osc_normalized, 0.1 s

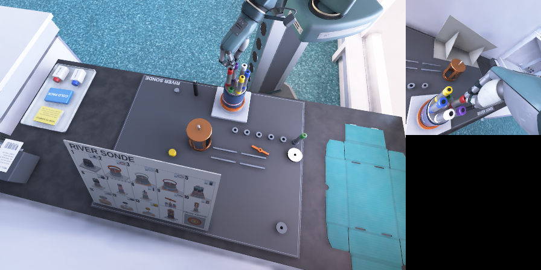R 227 -426 252, 0 0 -100, 34 -94 0, 0, tips 14 42 124, 23 47 125, 7 50 124. Base. Camera 621 -610 732, -35 7 -93, 25 97 -2

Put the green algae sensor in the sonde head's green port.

[0.006, 0.007, 0.022, 0.000, 0.000, 0.007, 1.00, -0.003, -0.028, 0.009, 0.006, 0.021, 0.009, 0.003, 0.021, 0.007, 0.000, 0.000, 0.000]
